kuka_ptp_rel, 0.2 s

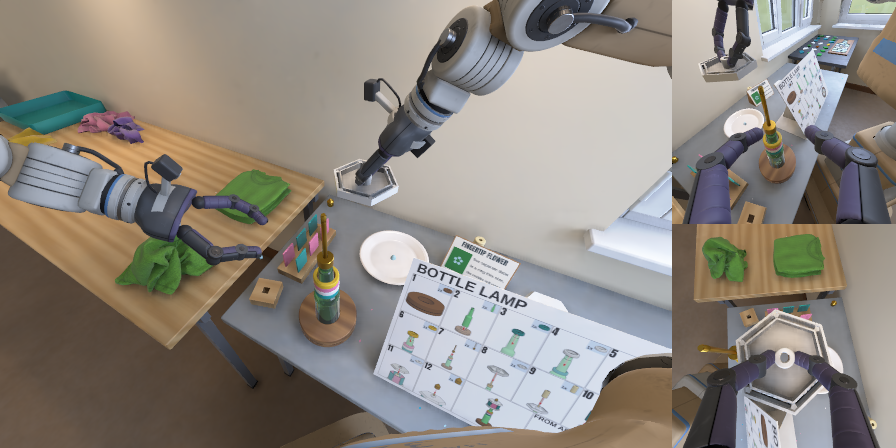R joints 122 45 -96 114 -72 7 -140, 454 -217 403, 43 27 -86, 54 -84 1, 17, tips 0 -16 146, 0 17 146. L joints 74 18 -47 76 -83 24 132, 396 -6 382, -25 -85 -47, -96 29 -1, 48, tips 0 32 146, 0 -32 146. Torso joints 506. Base. Head -20 45. Camera 98 -29 677, 66 -24 -71, -34 -94 0

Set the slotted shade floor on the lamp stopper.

R: PTP_REL {A1 1.93, A2 -3.55, A3 3.44, A4 -0.24, A5 0.55, A6 6.60, A7 -4.49}
R: GRIP(2.1)
L: PTP_REL {A1 0.01, A2 -0.01, A3 -0.03, A4 -0.07, A5 0.00, A6 0.02, A7 -0.05}
L: GRIP(47.9)
